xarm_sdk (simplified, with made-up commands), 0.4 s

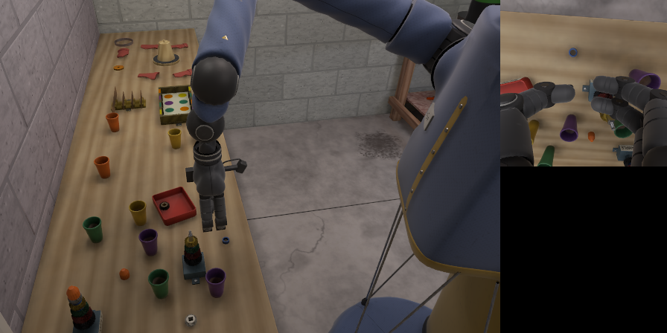R 626 104 866, 0 0 -100, -35 94 0, 21, tips 0 -23 158, 15 21 160, -15 21 160. Camera 432 787 1556, 12 -79 -60, -99 -15 1
arm.set_servo_cartesian([625.8, 104.2, 865.8, -179.9, 0.2, -159.8])
arm.set_gripper_position(118)
arm.move_thumb(0.0, -22.6, 158.1)
arm.move_index(15.2, 21.0, 159.9)
arm.move_middle(-15.2, 21.0, 159.7)

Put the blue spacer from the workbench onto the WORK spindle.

arm.set_servo_cartesian([606.4, 70.1, 790.8, -179.9, -0.1, -159.9])
arm.set_gripper_position(100)
arm.move_thumb(0.0, -20.4, 158.1)
arm.move_index(15.2, 19.5, 159.7)
arm.move_middle(-15.2, 19.6, 159.4)
